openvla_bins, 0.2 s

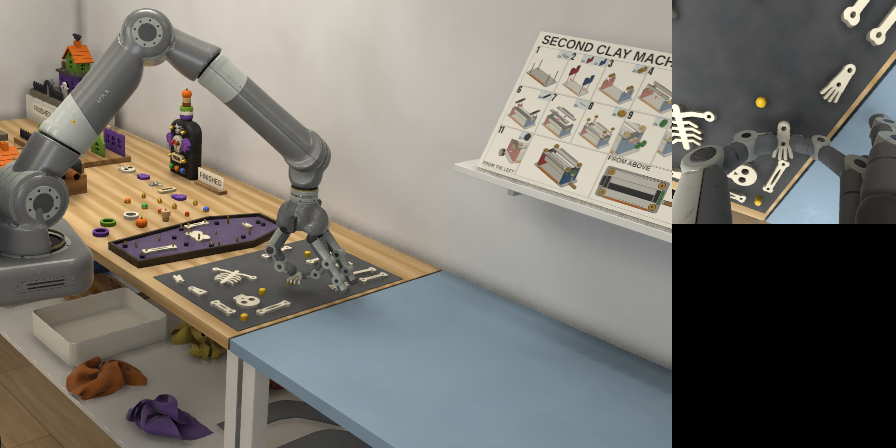R -81 112 1883, -7 94 34, 93 19 -31, 13, tips 0 -19 158, 30 113 166, 0 17 160, -30 115 165. Base. Camera 786, 7 -94 -34

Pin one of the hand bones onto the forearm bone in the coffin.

129 118 125 128 128 128 0 128 128 128 128 128 128 128 128 128 128 127 128 128 128 128
